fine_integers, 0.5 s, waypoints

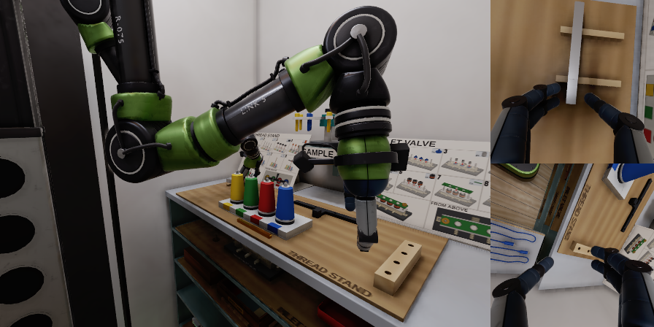R 298 -496 178, 45 14 -88, 75 48 46, 55, tips 0 -37 145, 12 36 146, -12 36 147. L 627 154 51, 0 37 -93, 100 0 0, 35, tips 0 27 145, 12 -26 147, -12 -26 147. Base. Camera -43 -630 327, 63 75 -18, 76 -64 -1
29781,-49616,17824,13612,24007,5063,5536,0,-3669,14522,1151,3566,14641,-1152,3590,14662,62735,15366,5093,-20089,-20191,-3931,3547,0,2678,14524,1152,-2586,14663,-1151,-2572,14660,0,0,0

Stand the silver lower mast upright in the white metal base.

29778,-49603,17830,13618,24013,5063,5605,0,-3695,14524,1151,3633,14646,-1152,3625,14666,62731,15942,3654,-20097,-20184,-3942,2649,0,2013,14475,1151,-2162,14619,-1151,-2099,14624,-3,-4,2
